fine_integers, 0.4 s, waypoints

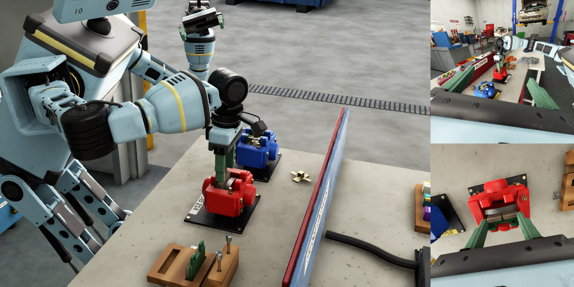R 536 -347 993, -1 -1 -100, -19 -98 1, 61. L 405 115 1206, 22 -97 -7, -94 -19 -30, 110. Base. Camera 654 -1344 1573, -13 88 -45, 99 14 0
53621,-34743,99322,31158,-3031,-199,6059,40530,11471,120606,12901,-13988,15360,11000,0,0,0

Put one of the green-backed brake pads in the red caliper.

53647,-34650,98138,31152,-3020,-200,4955,40508,11483,120611,12899,-13988,15363,11000,1,0,-1
